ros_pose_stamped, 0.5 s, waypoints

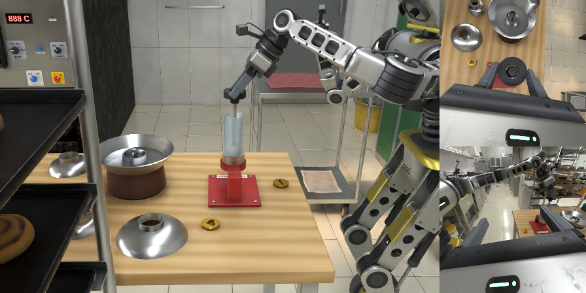R 329 -101 349, 9 99 -7, 96 -7 26, 110. L 608 226 289, 59 -5 -81, -9 -100 0, 58. Camera 624 1298 607, 2 -91 -41, -100 -3 0
right_pose: {position: {x: 0.3290, y: -0.1007, z: 0.3490}, orientation: {x: -0.472, y: -0.558, z: -0.560, w: 0.389}}
right_gripper: {position: 0.1100}
left_pose: {position: {x: 0.6085, y: 0.2256, z: 0.2889}, orientation: {x: 0.949, y: -0.044, z: 0.311, w: 0.013}}
left_gripper: {position: 0.0583}

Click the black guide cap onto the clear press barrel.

right_pose: {position: {x: 0.3288, y: -0.1004, z: 0.3491}, orientation: {x: -0.472, y: -0.558, z: -0.560, w: 0.389}}
left_pose: {position: {x: 0.6090, y: 0.2262, z: 0.2454}, orientation: {x: 0.949, y: -0.037, z: 0.312, w: 0.011}}
left_gripper: {position: 0.0462}
